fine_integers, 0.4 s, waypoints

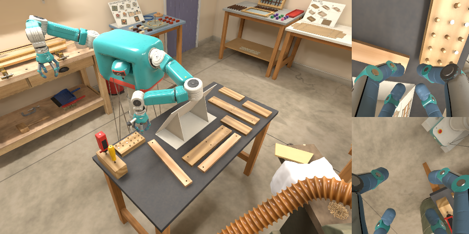R 439 -201 413, 0 0 -100, 0 100 0, 69, tips 0 -44 123, 38 0 123, 0 38 123, -38 0 123. L 341 324 148, 0 1 -100, 63 -78 -1, 25, tips 0 20 123, 19 0 123, 0 -18 123, -19 0 123. Base. Camera 1053 946 1033, -66 -37 -65, -49 87 1
43944,-20076,41339,4,-31402,4,6883,0,-4397,12300,3825,0,12320,0,3827,12319,-3826,0,12320,34126,32442,14782,-29529,-10472,-96,2522,0,2018,12320,1933,0,12342,0,-1844,12323,-1866,0,12323,0,0,0

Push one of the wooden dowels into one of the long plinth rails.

43955,-20082,41335,2,-31407,-1,5336,0,-3354,12230,2961,0,12121,0,2962,12120,-2961,0,12121,35492,26660,15754,-31251,-2336,-56,947,0,1367,12169,1259,0,12132,0,-1243,12116,-1172,0,12071,-1,0,-1
